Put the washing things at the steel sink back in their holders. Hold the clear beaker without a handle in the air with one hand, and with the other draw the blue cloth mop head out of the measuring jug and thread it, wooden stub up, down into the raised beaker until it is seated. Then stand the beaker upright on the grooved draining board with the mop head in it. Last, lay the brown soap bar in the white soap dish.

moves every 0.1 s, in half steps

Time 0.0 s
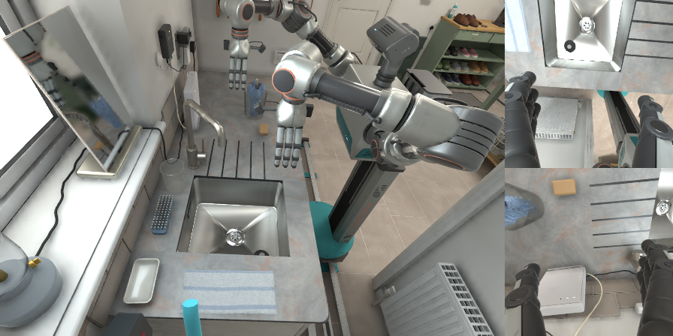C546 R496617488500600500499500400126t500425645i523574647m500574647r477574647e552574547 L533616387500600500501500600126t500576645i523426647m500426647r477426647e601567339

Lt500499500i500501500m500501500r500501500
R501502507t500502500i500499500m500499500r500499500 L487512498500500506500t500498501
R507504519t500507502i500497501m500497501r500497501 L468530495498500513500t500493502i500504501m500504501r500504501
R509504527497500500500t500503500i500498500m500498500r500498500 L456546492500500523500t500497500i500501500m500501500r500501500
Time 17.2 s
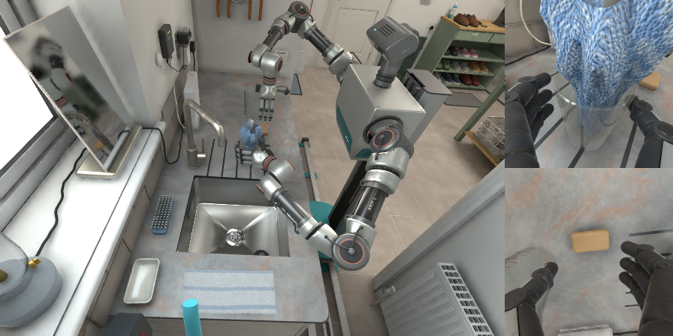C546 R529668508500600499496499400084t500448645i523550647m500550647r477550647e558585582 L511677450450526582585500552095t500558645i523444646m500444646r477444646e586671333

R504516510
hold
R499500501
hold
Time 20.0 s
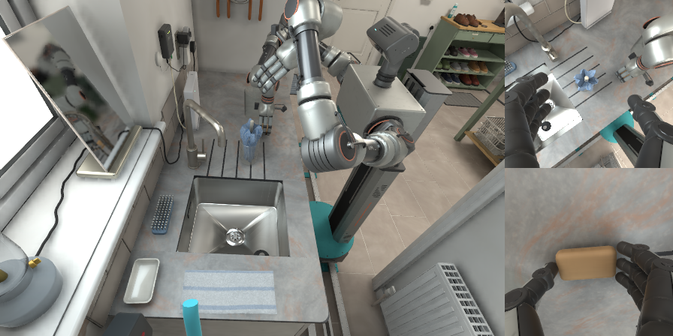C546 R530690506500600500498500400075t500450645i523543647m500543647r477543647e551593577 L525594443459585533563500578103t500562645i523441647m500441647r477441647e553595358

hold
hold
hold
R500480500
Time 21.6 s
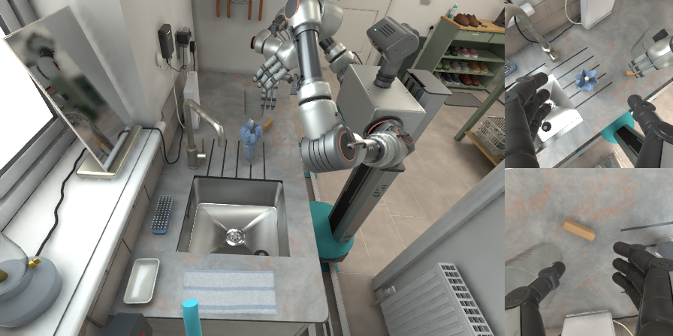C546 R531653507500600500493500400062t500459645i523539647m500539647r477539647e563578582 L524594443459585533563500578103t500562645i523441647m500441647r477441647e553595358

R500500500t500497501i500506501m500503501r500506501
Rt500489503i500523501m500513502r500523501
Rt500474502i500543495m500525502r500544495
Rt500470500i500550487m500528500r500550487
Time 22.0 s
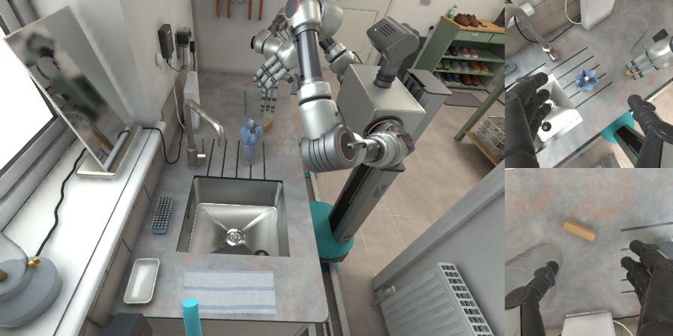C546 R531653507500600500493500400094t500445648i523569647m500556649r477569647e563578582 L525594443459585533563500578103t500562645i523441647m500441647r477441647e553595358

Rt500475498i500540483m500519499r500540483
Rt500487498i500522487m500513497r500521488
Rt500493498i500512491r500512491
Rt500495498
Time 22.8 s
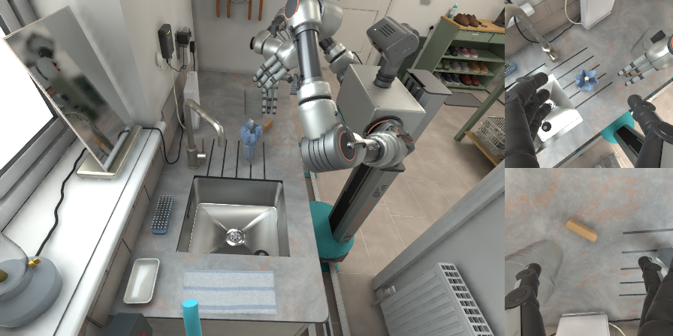C546 R531653507501600504502504400126t500426645i523602629m500573647r477602630e562578580 L525594443459585533563500578103t500562645i523441647m500441647r477441647e553595358

R501508499516470496500t500500499m500500499
R501508499517468495500t500501500m500499500
R503506500517468495500t500505502i500498502m500493502r500498502
R503506500517468495500t500502500i500499500m500498500r500501499
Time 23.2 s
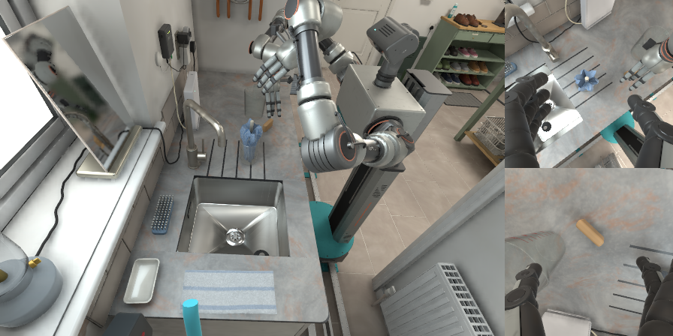C546 R531655507502599517526516405123t500428646i523602629m500569648r477602630e558577573 L524594443459585533563500578103t500562645i523441647m500441647r477441647e553594358

R501508499517466495500t500503501i500499501m500495501r500499500
R501508499517466495500t500498499i500500499m500503499r500501499
R503508500517468495500t500499500i500502498m500501500
R503508500516468496500t500504501i500501499m500495501r500502498
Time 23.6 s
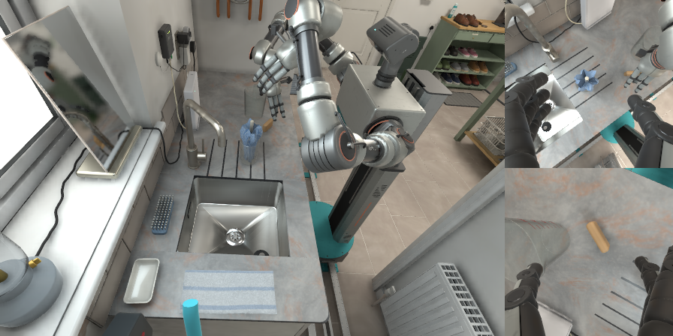C546 R532656507500596530550526417123t500428646i523599632m500569648r477600631e555577567 L524594443459585533563500578103t500562645i523441647m500441647r477441647e553594358

R504510499516468496500t500503499i500503497m500499499r500503497
R506510500517468495500t500502500i500503497m500499500r500502498
R503510500517468495500t500498499m500504499
R503512500517468495500t500500499m500501499
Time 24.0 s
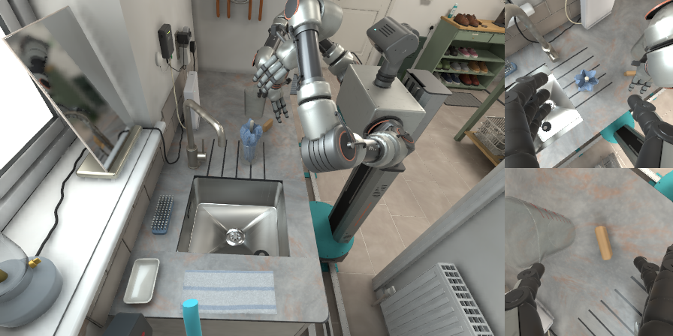C546 R532659507495591541569532435120t500430646i523599633m500568647r477600632e553577560 L524594443459585533563500578103t500562645i523441647m500441647r477441647e553594358

R504512501517468495500t500504501i500503497m500494501r500502498e495494469
R507514502517468495500t500503499i500504496m500499499r500503497e496494470
R507514502517468495500t500501500m500499500e495498472
R507516502516468493500t500504501i500503497m500495501r500502498e493500473
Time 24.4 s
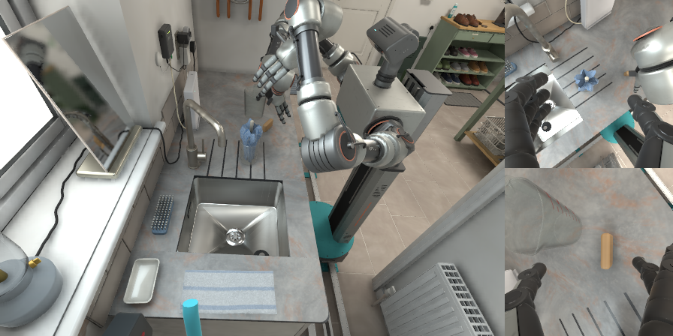C546 R533662508488586550584536459115t500433645i523598633m500565647r477599632e552576554 L525594443459585533563500578103t500562645i523441647m500441647r477441647e553595358

R507518502516468493500t500501500i500505496m500498500r500504497
R507518502516468496500t500501500
R507516502516468496500t500504501i500503497m500494501r500502498
R507516502517468495500t500502499i500503497m500500499r500502498
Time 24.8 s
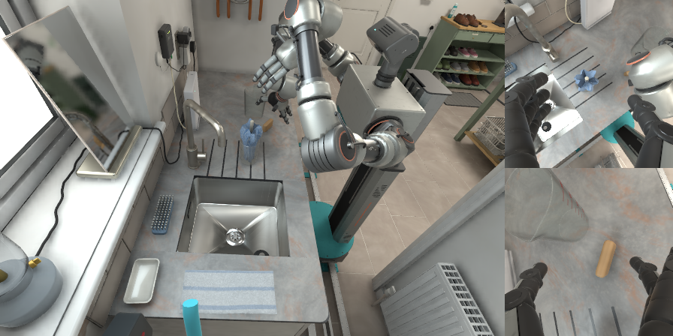C546 R535665509478580556592536485108t500435646i523600632m500561648r477601630e550576548 L524594443459585533563500578103t500562645i523441647m500441647r477441647e553595358

R506514503517468495500t500501500i500502498m500498500r500501499
R506512503517468495500t500499499m500504499
R504510501517468495500t500499500m500501500
R504508501516468493500t500504501i500502498m500494501r500499501
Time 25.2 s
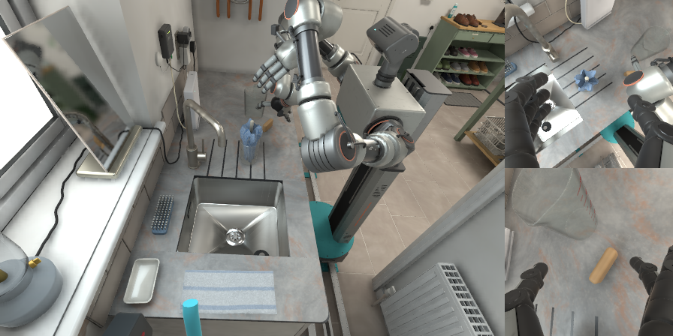C546 R535668509467574559594532513109t500435645i523599632m500562647r477602630e550577542 L524594443459585533563500578103t500562645i523441647m500441647r477441647e553595358

R504508501514466495500t500503499i500503497m500498499r500501500
R504508501516466496500t500504500m500496500r500499500
R506506500517468495500t500499499m500503499r500501499
R506506500517468495500t500499500m500499500
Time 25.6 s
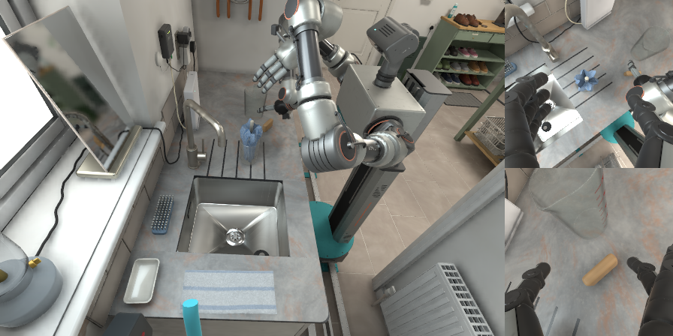C546 R536669509455568558589525539103t500438645i523599633m500559647r477600632e550576538 L524594443459585533563500578103t500562645i523441647m500441647r477441647e553595358

R503506500517468495500m500502499r500504496
R503506503517468495500t500501500r500503497e506492480
R503504503514468495500r500503497
R504504501514468495500r500502498
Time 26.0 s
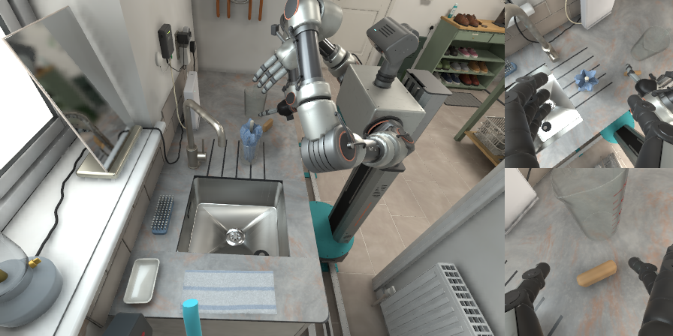C546 R537670510444563553577515562104t500438645i523599633m500560646r477600631e551575534 L524594443459585533563500578103t500562645i523441647m500441647r477441647e553595358

R503504500517468495500
R501504501517470495500
R501502501514472495500
R503502500513474496500
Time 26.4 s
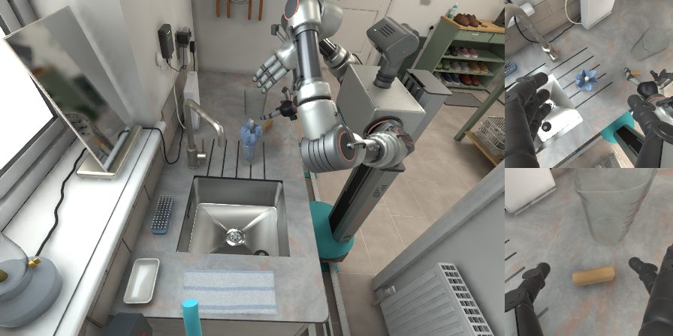C546 R537671510435560547561504579104t500439645i523599633m500560646r477600632e551574532 L524594443459585533563500578103t500562645i523441647m500441647r477441647e553595358

R503502503510480496500
R501502501506488497500
hold
hold
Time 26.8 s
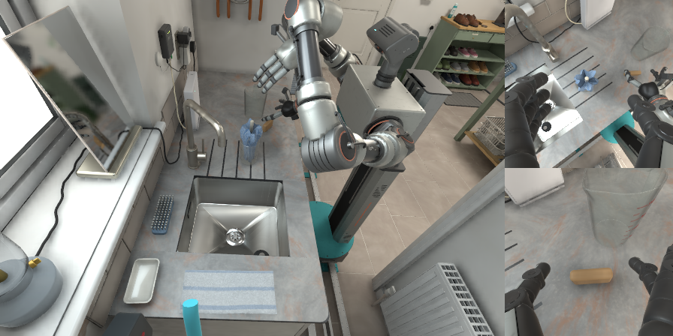C546 R537671510432559544554500584104t500439645i523599633m500560646r477600632e552573531 L524594443459585533563500578103t500562645i523441647m500441647r477441647e553595358

R499520501t500501500m500498501
R500540503t500502500m500495501e482528473
R500550503t500507501i500502498m500488502r500501499
R500548503t500504500i500504496m500496500r500503497
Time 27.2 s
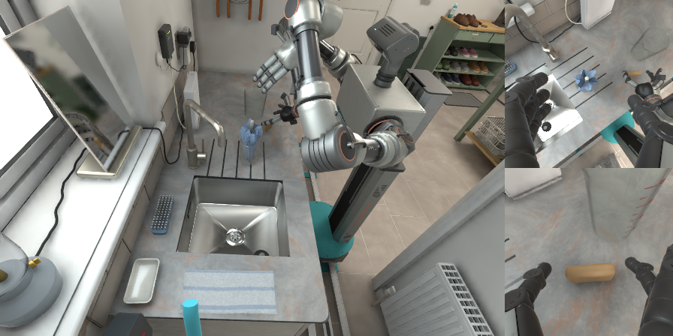C546 R537680510432559544555500584094t500442646i523598633m500553648r477599632e549578527 L524594443459585533563500578103t500562645i523441647m500441647r477441647e553594358

R501544501i500504497m500497500r500502498
R501540501t500499499m500502499r500504497
R501534501t500498499m500500499
R500524500t500503500i500501499m500492500r500502498
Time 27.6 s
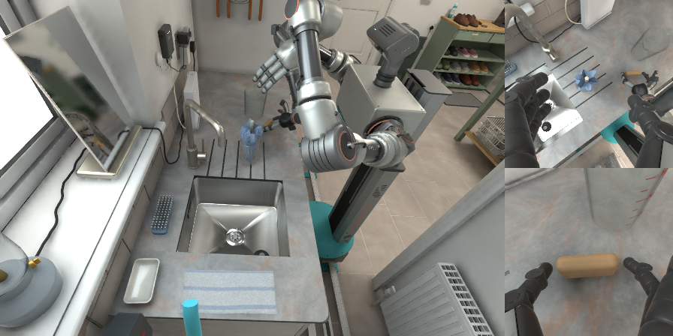C546 R537688511432559544555500584093t500442645i523602630m500553647r477601630e545586523 L524594443459585533563500578103t500562645i523441647m500441647r477441647e553594358

R500512500t500502500i500501499m500501500r500502498
Rm500502500r500501499
hold
Rt500503500m500498500
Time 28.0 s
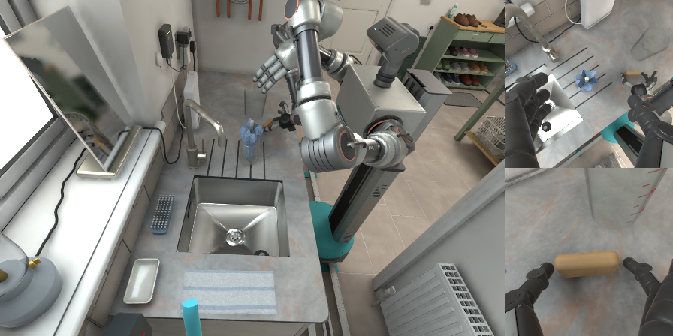C546 R537689511432559544555500584092t500444645i523602629m500553647r477602629e544588522 L525594443459585533563500578103t500562645i523441647m500441647r477441647e553594358

Rt500508500m500491500
R500502500t500512500m500489500
Rt500511500m500489500
R500500500t500501500m500496500
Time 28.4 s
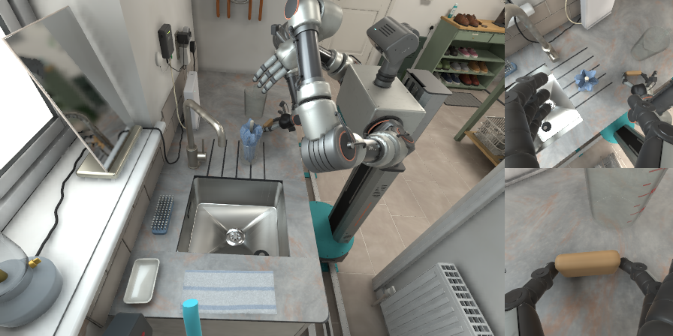C546 R537689511432559544555500584076t500451645i523602629m500546647r477602629e544588522 L524594443459585533563500578103t500562645i523441647m500441647r477441647e553594358

Ri500499501m500493499r500499501
Rt500505500i500495504m500485498r500494505
Rt500511500i500494505m500479498
Rt500512500i500494505m500482498r500494505
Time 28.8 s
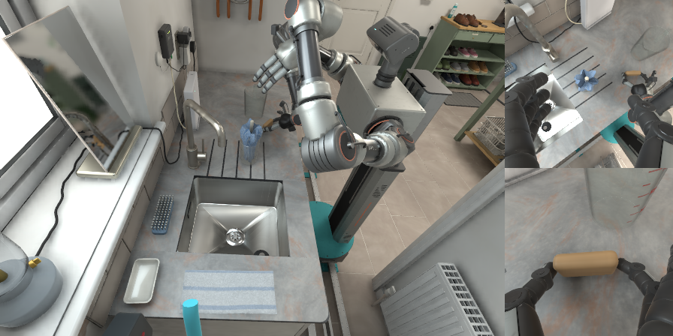C546 R537689511432559544555500584075t500449645i523598633m500542646r477598633e544588522 L524594443459585533563500578103t500562645i523441647m500441647r477441647e553594358

Rt500517499i500494505m500479497r500494505
Ri500494505r500494505
Rt500517499i500493505r500493505
Rt500516499i500494504m500479497
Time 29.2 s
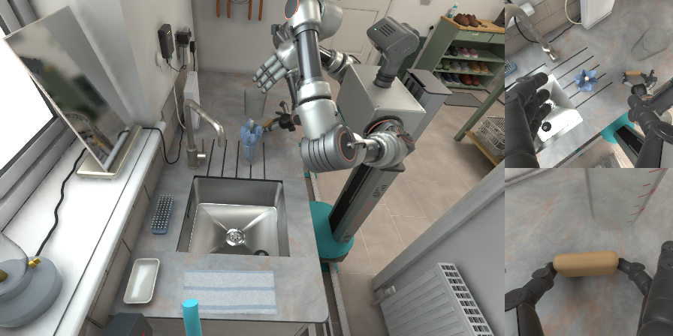C546 R537689511432559544555500584074t500450645i523591639m500542646r477591639e544588522 L524594443459585533563500578103t500562645i523441647m500441647r477441647e553594358

R500498500500502500500
R500482500496508501500i500496502r500497502
R499466499490514501500i500496502m500478497r500496502
R497460500487518501500
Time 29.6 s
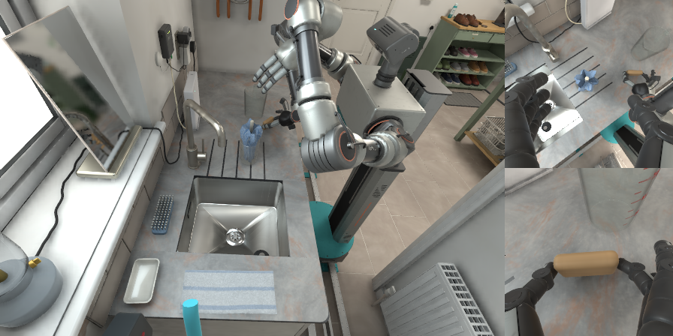C546 R537684511435561546561504579074t500450645i523586642m500542646r477586641e545585526 L524594443459585533563500578103t500562645i523441647m500441647r477441647e553594358

R496458501484520501500i500495502e518466541
R496460499484522501500i500495502r500496502
R494462497484522501500
R492464497483524503500i500496502r500496502
